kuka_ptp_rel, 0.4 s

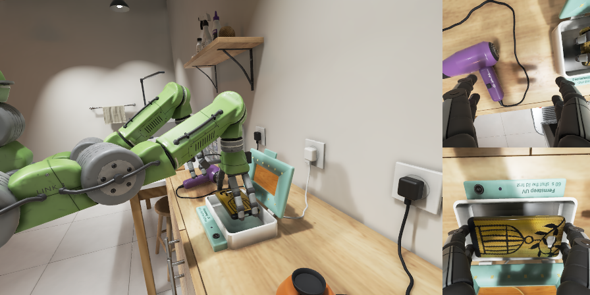R joints -22 58 21 32 123 144 56, 649 38 67, 0 1 -100, 0 100 1, 126, tips 18 -82 142, 18 83 141, -18 83 141, -18 -82 142. L joints 7 12 83 31 62 -150 132, 599 263 115, 20 3 -98, -21 -98 -7, 126, tips 18 74 147, 18 -74 147, -18 -74 147, -18 74 147. Torso joints 545. Camera 451 -491 365, 30 92 -24, 94 -32 -7

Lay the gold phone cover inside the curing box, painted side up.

R: PTP_REL {A1 -0.03, A2 -1.28, A3 -3.20, A4 2.71, A5 2.76, A6 -3.87, A7 2.94}
